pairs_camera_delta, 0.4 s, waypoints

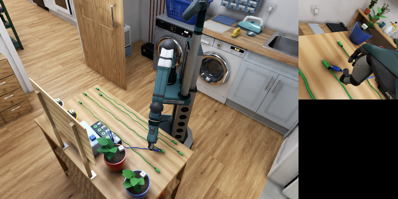R 27 274 1158, 6 76 65, -37 62 -69, 14, tips 17 27 107, 17 67 108, 6 44 74. Base. Camera 1038, 4 -73 -69

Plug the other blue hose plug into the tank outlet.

position x=+7 y=+9 z=+7 rotation rx=+0.5 ry=-1.3 rz=-0.8 grip=+1 thumb thumb_x=+0 thumb_y=+0 thumb_z=+0 index index_x=+0 index_y=+0 index_z=+0 middle middle_x=+0 middle_y=+0 middle_z=+0 | base forward=+0 left=+0 turn_left=+0.0
